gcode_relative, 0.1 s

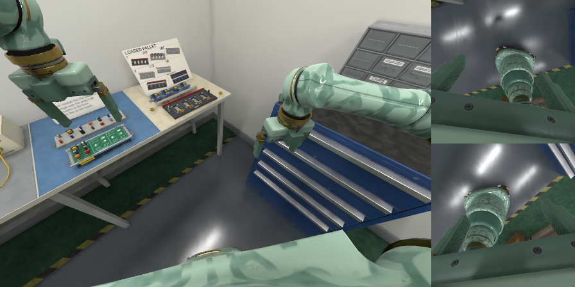R 362 -242 234, 0 0 -100, 0 -100 0, 110. L 455 242 355, 0 0 -100, 0 -100 0, 110. Base. Head -10 50. Camera 128 -14 590, 63 -11 -77, -17 -98 0

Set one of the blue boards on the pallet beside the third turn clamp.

M100 (base) 7.2 -0.9 0.2
